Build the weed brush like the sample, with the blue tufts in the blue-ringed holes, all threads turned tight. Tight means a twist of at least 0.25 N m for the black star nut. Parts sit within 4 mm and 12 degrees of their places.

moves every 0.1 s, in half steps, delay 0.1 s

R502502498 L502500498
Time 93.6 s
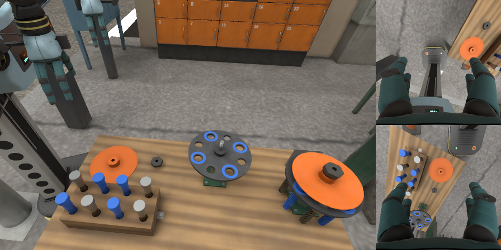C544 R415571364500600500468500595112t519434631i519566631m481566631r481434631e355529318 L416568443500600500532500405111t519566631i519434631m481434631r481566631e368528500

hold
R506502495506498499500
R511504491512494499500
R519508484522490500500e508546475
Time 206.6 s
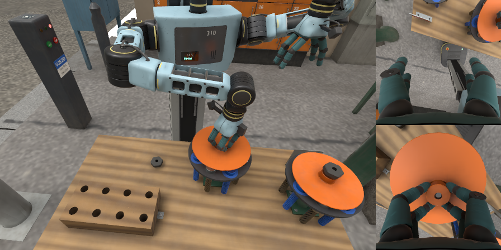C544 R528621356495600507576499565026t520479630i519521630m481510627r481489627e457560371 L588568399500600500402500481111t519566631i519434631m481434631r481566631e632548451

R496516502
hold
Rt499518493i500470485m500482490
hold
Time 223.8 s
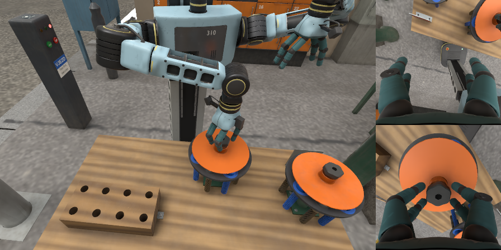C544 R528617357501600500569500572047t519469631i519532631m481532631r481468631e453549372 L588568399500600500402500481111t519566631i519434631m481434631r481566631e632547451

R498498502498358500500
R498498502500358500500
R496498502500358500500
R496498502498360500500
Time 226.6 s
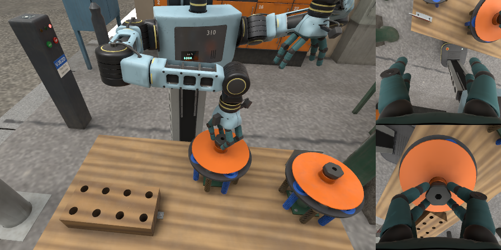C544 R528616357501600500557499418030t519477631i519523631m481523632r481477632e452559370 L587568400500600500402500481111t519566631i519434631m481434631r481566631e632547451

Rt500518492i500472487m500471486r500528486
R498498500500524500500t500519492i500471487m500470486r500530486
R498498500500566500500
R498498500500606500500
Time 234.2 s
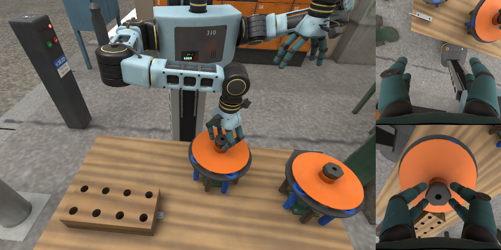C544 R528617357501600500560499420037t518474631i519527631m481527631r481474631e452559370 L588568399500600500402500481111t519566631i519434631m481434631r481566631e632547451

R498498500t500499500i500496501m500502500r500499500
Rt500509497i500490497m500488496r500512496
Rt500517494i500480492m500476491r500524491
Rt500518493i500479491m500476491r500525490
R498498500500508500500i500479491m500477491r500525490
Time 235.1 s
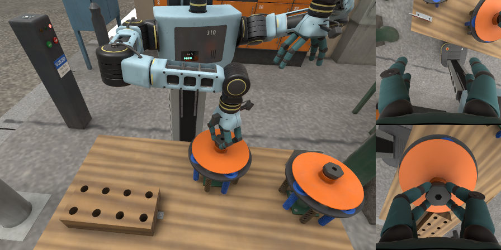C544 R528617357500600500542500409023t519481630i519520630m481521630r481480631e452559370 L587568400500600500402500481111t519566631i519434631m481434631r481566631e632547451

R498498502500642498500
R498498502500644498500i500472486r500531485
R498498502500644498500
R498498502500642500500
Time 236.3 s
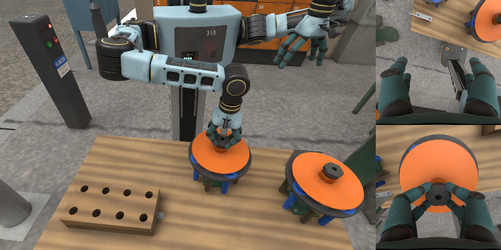C544 R528617357500600500407500537022t519481630i519520630m481521630r481480631e453555371 L587568399500600500402500481111t519566631i519434631m481434631r481566631e632547451

R498498502500642498500
R498498502500644498500
R498498502500644500500
R498498502500644500500e504482504
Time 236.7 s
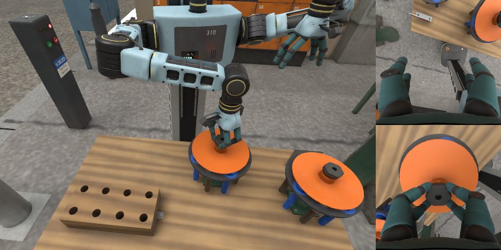C544 R528617357500600500462500593022t519481630i519520630m481521630r481480631e453553371 L587568399500600500402500481111t519566631i519434631m481434631r481566631e632547451

R498498502500644500500
R498498502500644498500
R498498502500642498500
R498498500500642498500
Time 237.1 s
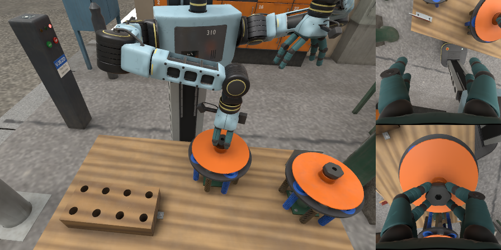C544 R528617357500600500541500591022t519481630i519519630m481521630r481480631e453551372 L587568399500600500402500481111t519566631i519434631m481434631r481566631e632547451

R498498500500644500500
R498498500502636500500t499519493i501471486m501471487r501531485
R498498500500600500500
hold
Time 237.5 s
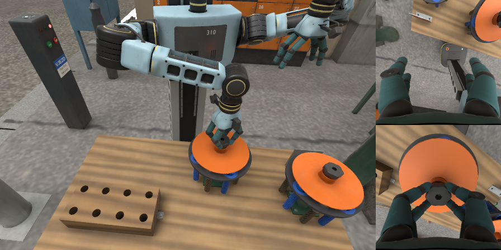C544 R528617357500600500594500535022t519481630i519519630m481521630r481480631e454549372 L587568400500600500402500481111t519566631i519434631m481434631r481566631e632547451

Ri501471485m501471486r501531484
Ri501471485m501471486r501531484
Ri501471485m501471486r501531484
Ri501471485m501471486r501531484
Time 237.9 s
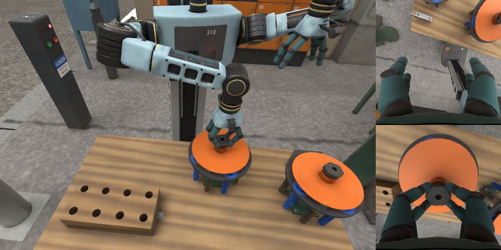C544 R528617357500600500599500511022t519481630i519519630m481521630r481480631e454548372 L587568400500600500402500481111t519566631i519434631m481434631r481566631e632547451

Rt499510497i501485494m501484495r501516494
Rt500501500i500500501m500500501r500500501
Rt500498500i500502500m500502500r500498500
Rt500496500i500504500m500504500r500496500
Rt500490500i500509500m500509500r500490500
Rt499489500i500511500m500511500r500489500
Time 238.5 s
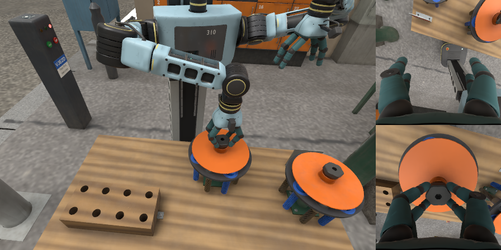C544 R528617357500600499599500511029t520478631i519523631m481523631r481477631e454548372 L588568400500600500402500481111t519566631i519434631m481434631r481566631e632547451

Rt499491500i500508500m500507500r500493500
Rt499497500i500503500m500502500
R498498502500476500500
R498498502500434500500t500501500
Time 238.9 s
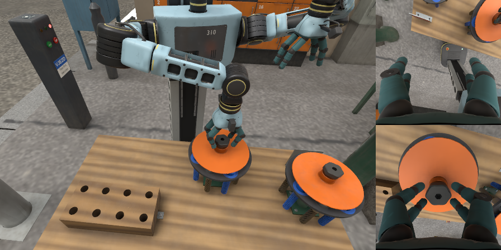C544 R528617357500600499599500511048t519467631i519532631m481532631r481468631e454548372 L588568399500600500402500481111t519566631i519434631m481434631r481566631e632547451

R498498502500394500500
R498498502500370500500
R496500502500362500500
R496500502500358500500
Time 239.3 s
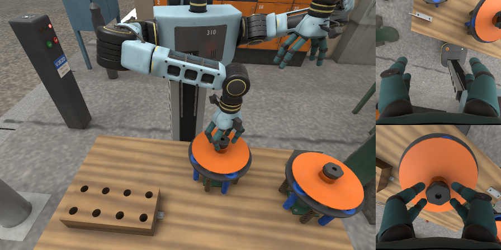C544 R528617357500600500583500555047t519468631i519532631m481532631r481468631e453550372 L588568399500600500402500481111t519566631i519434631m481434631r481566631e632547451

R498500502498358500500e500510498
R498498502498356500500
R498498502498356500500
R498498502500356500500
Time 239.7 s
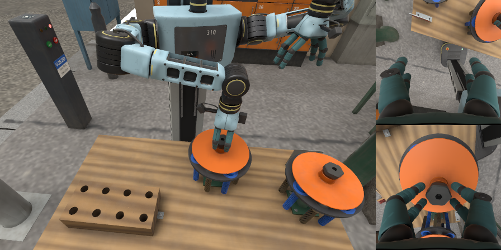C544 R528617357501600500519500598047t519468631i519532631m481532631r481468631e453552371 L587568399500600500402500481111t519566631i519434631m481434631r481566631e632547451

R498500502500358500500
R498500500498358500500
R498500502498358500500
R496498502498356500500
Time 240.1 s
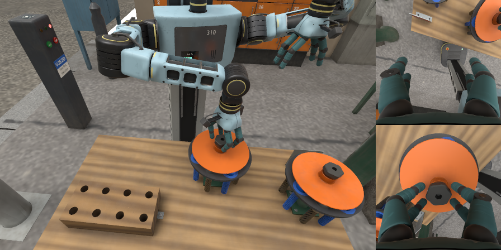C544 R528617357501600500442500581047t519468631i519532631m481532631r481468631e452554371 L588568399500600500402500481111t519566631i519434631m481434631r481566631e632547451

R496498502498356500500
R498498502500356500500
R498500500500358500500
R498500500498358500500
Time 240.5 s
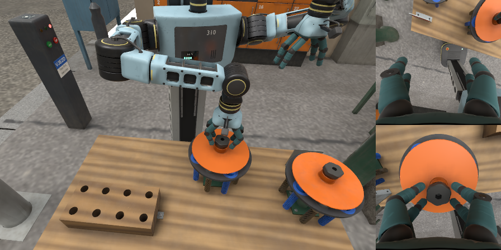C544 R528617357501600500401501514047t519468631i519532631m481532631r481468631e452556371 L588568400500600500402500481111t519566631i519434631m481434631r481566631e632547451

R498500502498356500500e500502500
R496498502498356500500
R496498502500356500500
R498498502500358500500
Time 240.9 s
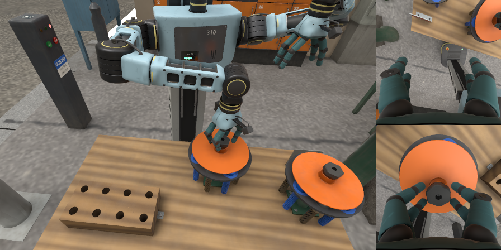C544 R528617357500600500421500438047t519468631i519532631m481532631r481468631e452557371 L588568399500600500402500481111t519566631i519434631m481434631r481566631e632547451

R498500500500358500500
R498500500498358500500
R496498500498356500500
R496498502498356500500
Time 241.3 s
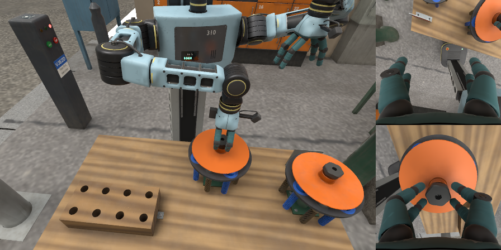C544 R528617357500600500489500401047t519468631i519532631m481532631r481468631e452558370 L588568399500600500402500481111t519566631i519434631m481434631r481566631e632547451

R498498502500380500500
R498500502500424500500
hold
hold
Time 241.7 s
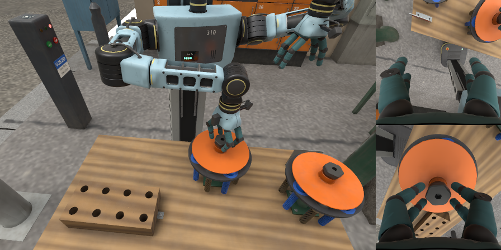C544 R528617357501600500555499416047t519468631i519532631m481532631r481468631e452559370 L587568400500600500402500481111t519566631i519434631m481434631r481566631e632547451

Rt500512500i500488500m500488500r500512500
hold
Rt500511500i500489500m500489500r500512500
R498498502500500500500t500504499i500493498m500493498r500508498
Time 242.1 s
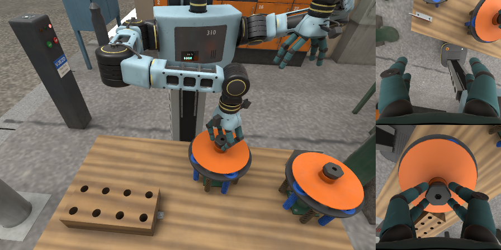C544 R528617357501600500559499420031t519477631i519524631m481524631r481475631e452560370 L588568400500600500402500481111t519566631i519434631m481434631r481566631e632547451

Rt500511496i500481493m500482493r500519493
Rt500518492i500471486m500472487r500529486
R498498502500524500500t500517493i500473488m500474488r500527487
R498498502500566500500t500511496i500481493m500481493r500520492
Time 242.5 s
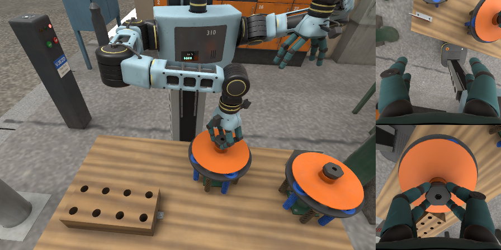C544 R528617357500600500559500420025t519480630i519521630m481520630r481479631e452560370 L587568399500600500402500481111t519566631i519434631m481434631r481566631e632547451

R498498502500606500500
R498498502500630500500e500486502
R498498502500640500500t499513495i500478491m500478491r500523491
R498498502500642498500t499515494i500475489m500476489r500526489
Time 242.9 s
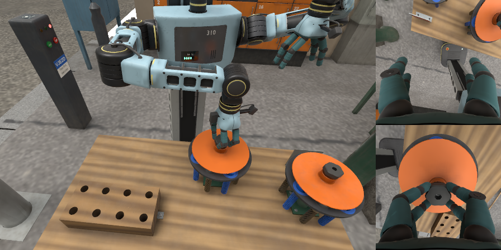C544 R528617357500600500516500401025t519480630i519521630m481520630r481479631e452559370 L587568399500600500402500481111t519566631i519434631m481434631r481566631e632547451

R498498502500644498500t499517493i500472487m500473487r500528487
R498498502500644498500
R498498500502644498500
R498498500502644498500
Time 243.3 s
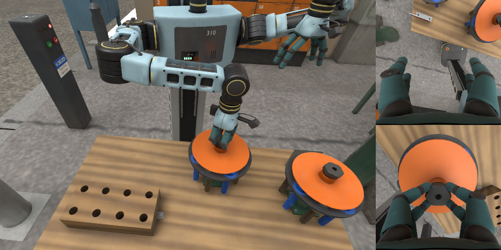C544 R528618357500600499440500420024t519480630i519520630m481520630r481480630e452557371 L587568399500600500402500481111t519566631i519434631m481434631r481566631e632547451

R498498500502644500500
R498498502500642500500
R498498502500642500500
R498498500500642498500
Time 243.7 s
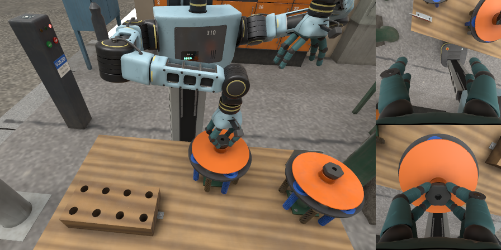C544 R528618357500600500401500488024t519480630i519520630m481520630r481480630e452556371 L587568400500600500402500481111t519566631i519434631m481434631r481566631e632547451

R498498500500644498500e502486502
R498498500500644500500
R498498500500644500500
R498498500500644498500
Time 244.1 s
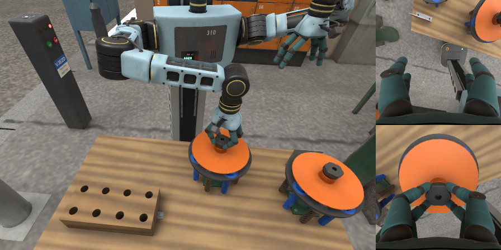C544 R528618357500600500422500563024t519480630i519520630m481520630r481480630e452555371 L588568400500600500402500481111t519566631i519434631m481434631r481566631e632547451

R498498500500644498500
R498498500500644498500
R498498500500644500500
R498498500500642500500
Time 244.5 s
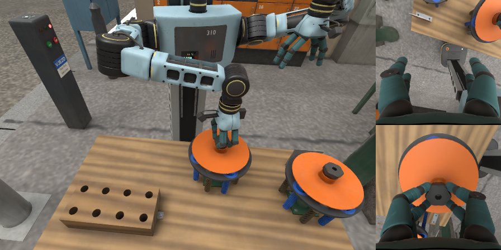C544 R528618357500600500492500600024t519480630i519520630m481520630r481480630e453553371 L588568400500600500402500481111t519566631i519434631m481434631r481566631e632547451

R498498500500642500500e505478506
R498498500500644498500
R498498500500644498500
R498498500500644500500
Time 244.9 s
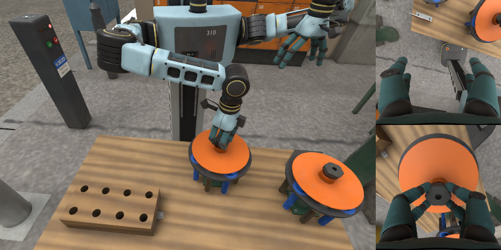C544 R528618357500600500566500575024t519480630i519520630m481520630r481480630e453550372 L588568400500600500402500481111t519566631i519434631m481434631r481566631e632547451

R498498500500620500500
R498498502500576500500
hold
hold
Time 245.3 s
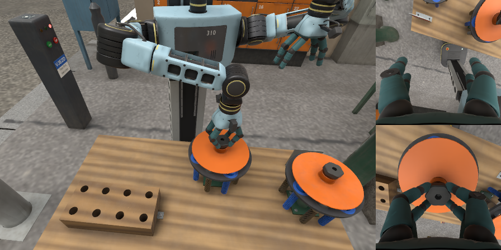C544 R528618357500600500599500516024t519480630i519520630m481519630r481480630e454548373 L587568400500600500402500481111t519566631i519434631m481434631r481566631e632547451

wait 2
Rt499513495i501478491m501479491r501522491
Rt500504499i500492498m500493498r500508498
Rt500499500i500501500m500501500r500499500
Rt500497500i500503500m500503500r500497500
Rt500496500i500505500m500505500r500496500
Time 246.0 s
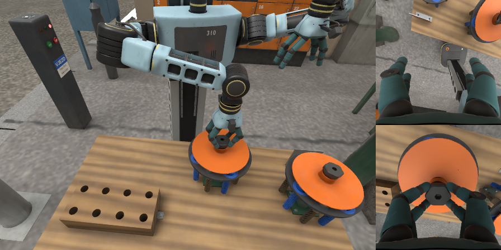C544 R528618357500600500599500511027t519478630i519522630m481521630r481478631e454548373 L588568399500600500402500481111t519566631i519434631m481434631r481566631e632548451

Rt499490500i500510500m500510500r500491500
R496498500t499490501i500510501m500510501r500490500
Rt499494501i500506501m500506501r500493500
Ri500502500r500498500
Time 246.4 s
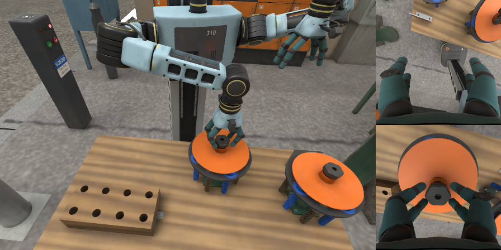C544 R528618357500600500599500511046t519468631i519531631m481530631r481469631e454548373 L588568400500600500402500481111t519566631i519434631m481434631r481566631e632548451

Rt500501500
R498498502500494500500
R498500502500456500500
R498500502500414500500
R498500502500380500500
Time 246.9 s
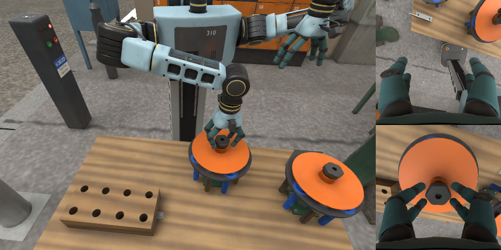C544 R528617357500600500598500518047t518469631i519532631m481532631r481468631e454548373 L588568399500600500402500481111t519566631i519434631m481434631r481566631e632547451

R498498502500364500500
R498498502498360500500
R496500502498358500500
R498500502498358500500
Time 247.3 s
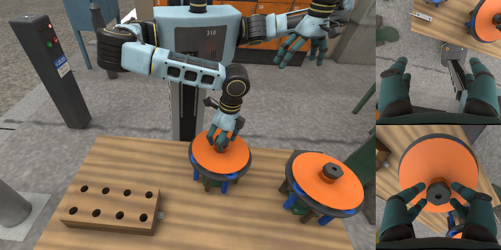C544 R528618357500600500564500577047t518469631i519532631m481532631r481468631e453551372 L588568399500600500402500481111t519566631i519434631m481434631r481566631e632547451

R498498502500358500500
R498498502500356500500
R498498500500356500500
R498500500498356500500
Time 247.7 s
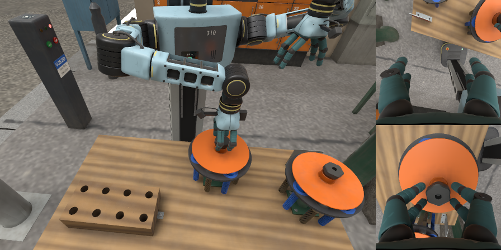C544 R528617357500600500489500599047t518469631i519532631m481532631r481468631e453553371 L588568400500600500402500481111t519566631i519434631m481434631r481566631e632548451

R496500502498358500500
R496500502498358500500e500508498
R498498502500358500500
R498498502500358500500
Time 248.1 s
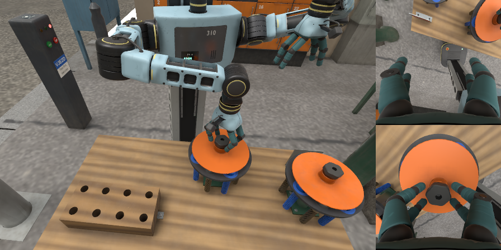C544 R528618357500600500421500561047t518469631i519532631m481532631r481468631e452555371 L588568399500600500402500481111t519566631i519434631m481434631r481566631e632547451

R498500502500358500500
R496500500498358500500
R496500500498356500500
R498498502498356500500
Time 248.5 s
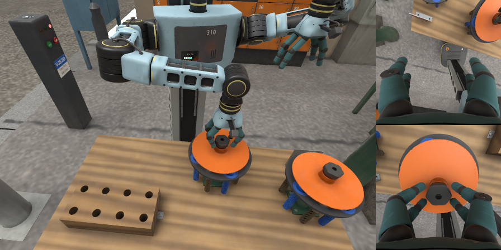C544 R528618357500600500401500485047t518469631i519532631m481532631r481468631e452557371 L588568399500600500402500481111t519566631i519434631m481434631r481566631e632547451

R498498502500356500500
R498498502500358500500
R498500500500358500500
R498500502500358500500e502504500
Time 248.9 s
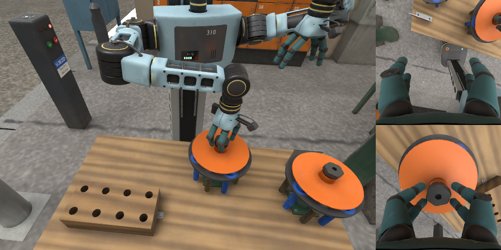C544 R528618357500600500442500418047t518469631i519532631m481532631r481468631e452558370 L588568400500600500402500481111t519566631i519434631m481434631r481566631e632547451

R496500502500358500500
R496498502500358500500
R498498502498364500500
R498498502500402500500
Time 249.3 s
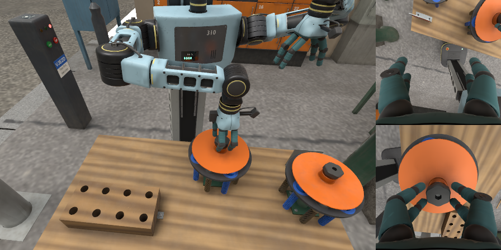C544 R528618357500600500518500402047t518469631i519532631m481532631r481468631e452559370 L588568399500600500402500481111t519566631i519434631m481434631r481566631e632547451

R498500502500444500500
hold
Rt500506500i500494500m500494500r500506500
Rt500512500i500488500m500488500r500512500
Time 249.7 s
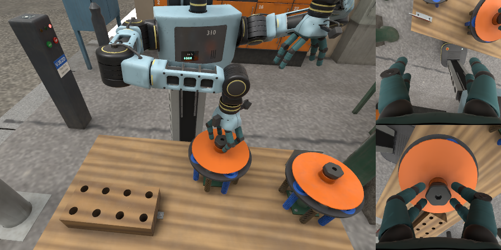C544 R528618357500600500558500418047t518469631i519532631m481532631r481468631e452560370 L588568399500600500402500481111t519566631i519434631m481434631r481566631e632547451

Rt500512500i500488500m500488500r500512500
Rt500503499i500495499m500494498r500505499
R498498500t500511496i500483494m500481493r500518494
Rt500522490i500467484m500466483r500533484
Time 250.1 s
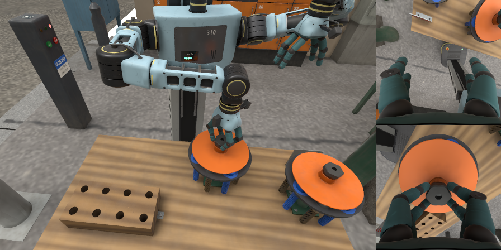C544 R528618357500600500558500419030t518477631i519523631m481523631r481477631e452560370 L587568400500600500402500481111t519566631i519434631m481434631r481566631e632547451

R498498500500508500500t500528486i500460477m500459476r500540476
R498498500500546500500t500527487m500461477r500540477
R498496500500588500500t500526488i500462478
R498496500500622498500
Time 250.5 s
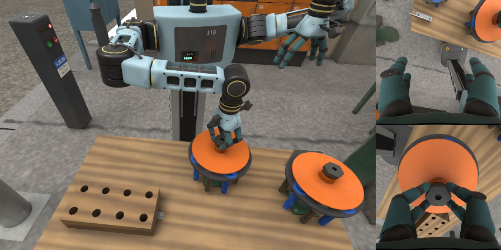C544 R528618357500600500548500412026t519479630i519521630m481521630r481478630e452560370 L587568400500600500402500481111t519566631i519434631m481434631r481566631e632547451

R498496500500636498500e498486502
R496496502500642498500
R498496502500644500500
R498496502500646500500
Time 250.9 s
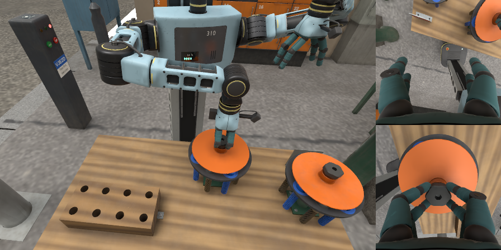C544 R528618357500600500475500403026t519479630i519521630m481521630r481478630e452558371 L588568399500600500402500481111t519566631i519434631m481434631r481566631e632548451

R498496502500646498500
R498496502500644498500
R498496502500644498500
R498496502500644498500
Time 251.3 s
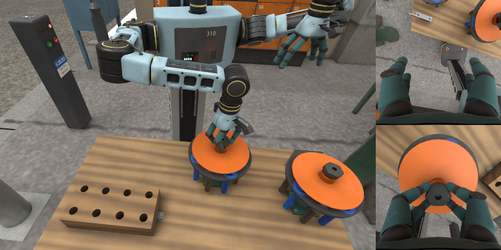C544 R528618357500600500412500452026t519479630i519521630m481521630r481478630e452557371 L587568399500600500402500481111t519566631i519434631m481434631r481566631e632548451

R498496502500644498500
R498496502500646498500
R498496502500646498500
R498496502500646498500
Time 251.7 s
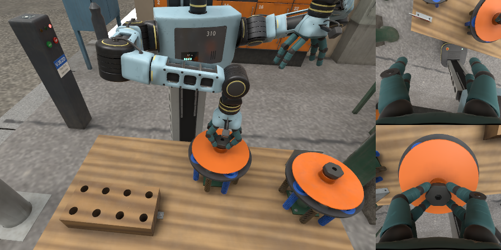C544 R528618357500600500405500531026t519479630i519521630m481521630r481478630e452556371 L587568399500600500402500481111t519566631i519434631m481434631r481566631e632548451

R498496502500644498500
R498496502500644500500e504486502
R498496502500644500500
R498496502500644500500
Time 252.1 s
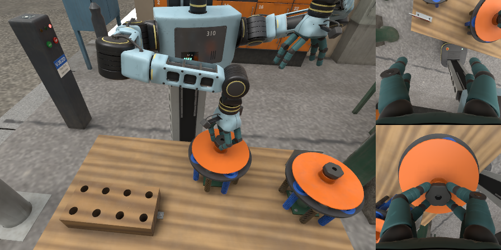C544 R528618357500600500457500590026t519479630i519521630m481521630r481478630e452555371 L587568399500600500402500481111t519566631i519434631m481434631r481566631e632548451

R498496502500642498500
R498496500500628498500
R498496500500612498500
R498496500500598500500e504484504
